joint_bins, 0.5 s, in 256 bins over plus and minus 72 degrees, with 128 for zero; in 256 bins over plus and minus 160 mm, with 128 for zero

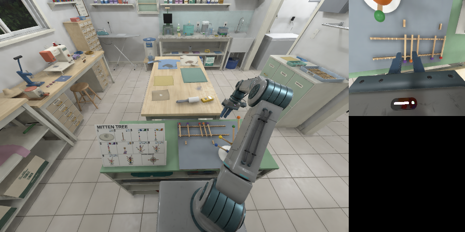R joints 35 49 15 74 1 77 -33, 575 -205 1010, -20 32 -92, -13 93 35, 24. Torso joints 592. Base. Camera 4 149 1604, 69 -1 -72, -1 -100 0

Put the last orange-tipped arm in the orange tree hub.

97 145 113 125 114 120 166 55 128 128 128 128
